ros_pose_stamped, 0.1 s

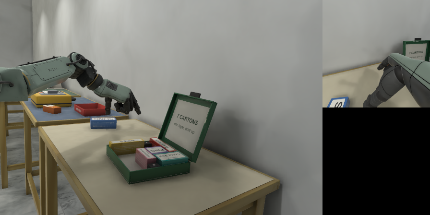R 752 -144 100, 55 1 -83, 15 -98 9, 74, tips 19 -7 149, 19 119 150, 8 53 89, -13 48 80. Base. Camera -100 -488 274, 96 21 -16, 23 -97 7
pose: {position: {x: 0.7523, y: -0.1444, z: 0.0996}, orientation: {x: 0.953, y: 0.088, z: 0.288, w: 0.023}}
gripper: {position: 0.0741}
thumb: {thumb_x: 0.0192, thumb_y: -0.0072, thumb_z: 0.1490}
index: {index_x: 0.0189, index_y: 0.1194, index_z: 0.1500}
middle: {middle_x: 0.0082, middle_y: 0.0526, middle_z: 0.0891}
ring: {ring_x: -0.0132, ring_y: 0.0483, ring_z: 0.0795}
base: {forward: 0.0000, left: 0.0000, turn_left: 0.000}

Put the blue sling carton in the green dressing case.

pose: {position: {x: 0.7858, y: -0.0912, z: 0.0972}, orientation: {x: 0.938, y: 0.173, z: 0.297, w: -0.030}}
index: {index_x: 0.0190, index_y: 0.1189, index_z: 0.1500}
middle: {middle_x: 0.0082, middle_y: 0.0526, middle_z: 0.0892}
ring: {ring_x: -0.0132, ring_y: 0.0483, ring_z: 0.0796}
